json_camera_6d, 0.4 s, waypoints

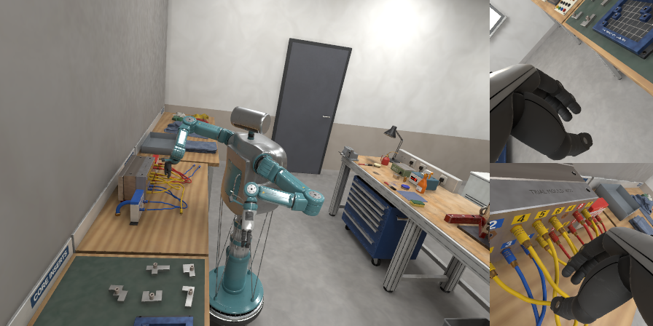R -494 75 1813, -21 92 33, -45 -39 80, 29, tips 15 25 124, 21 68 125, 4 69 125. L -5 338 1221, -13 92 36, -9 -38 92, 28, tips 15 -25 124, 21 -69 125, 4 -69 125. Base. Camera 989, 14 -92 -36
{"right": {"position": [-0.494, 0.075, 1.813], "rotation": [-0.866, -0.020, -0.500, -0.455, -0.388, 0.802], "gripper": 0.029, "thumb": [0.015, 0.025, 0.124], "index": [0.021, 0.068, 0.125], "middle": [0.004, 0.069, 0.125]}, "left": {"position": [-0.005, 0.338, 1.221], "rotation": [-0.987, -0.092, -0.131, -0.087, -0.375, 0.923], "gripper": 0.028, "thumb": [0.015, -0.025, 0.124], "index": [0.021, -0.069, 0.125], "middle": [0.004, -0.069, 0.125]}, "base": [0.000, 0.000, 0.000]}

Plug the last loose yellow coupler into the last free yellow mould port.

{"right": {"position": [-0.456, 0.093, 1.789], "rotation": [-0.573, 0.136, -0.808, -0.796, -0.324, 0.510], "gripper": 0.028, "thumb": [0.015, 0.026, 0.124], "index": [0.021, 0.068, 0.125], "middle": [0.004, 0.068, 0.125]}, "left": {"position": [-0.005, 0.338, 1.221], "rotation": [-0.987, -0.092, -0.130, -0.087, -0.375, 0.923], "gripper": 0.028, "thumb": [0.015, -0.025, 0.124], "index": [0.021, -0.069, 0.125], "middle": [0.004, -0.069, 0.125]}, "base": [0.000, 0.000, 0.000]}
